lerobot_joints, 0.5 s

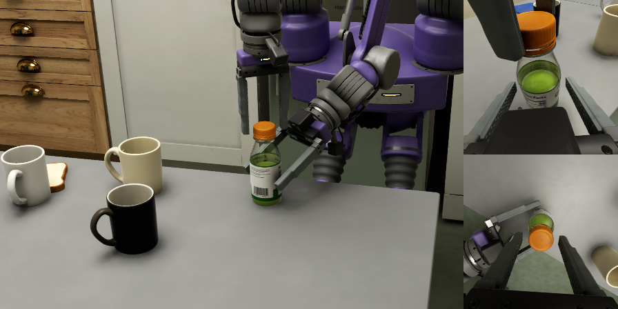R joints -7 29 100 -1 81 158, 544 -108 153, 0 0 -100, 49 -87 0, 58. L joints -20 39 150 33 24 -42, 545 -109 54, 71 -52 -46, -59 -81 0, 80. Torso joints 260. Camera 1721 213 688, -86 -28 -44, -29 96 -5
{"right_j1.pos": -6.8, "right_j2.pos": 29.0, "right_j3.pos": 100.4, "right_j4.pos": -1.1, "right_j5.pos": 81.1, "right_j6.pos": 157.6, "right_grip.pos": 72, "left_j1.pos": -19.9, "left_j2.pos": 38.7, "left_j3.pos": 150.5, "left_j4.pos": 33.4, "left_j5.pos": 24.4, "left_j6.pos": -41.7, "left_grip.pos": 100, "t1.pos": 260.2}

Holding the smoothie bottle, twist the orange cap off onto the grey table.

{"right_j1.pos": -6.8, "right_j2.pos": 29.2, "right_j3.pos": 100.7, "right_j4.pos": -1.1, "right_j5.pos": 81.1, "right_j6.pos": 157.6, "right_grip.pos": 22, "left_j1.pos": -20.0, "left_j2.pos": 38.9, "left_j3.pos": 150.1, "left_j4.pos": 33.2, "left_j5.pos": 24.4, "left_j6.pos": -41.4, "left_grip.pos": 58, "t1.pos": 260.3}
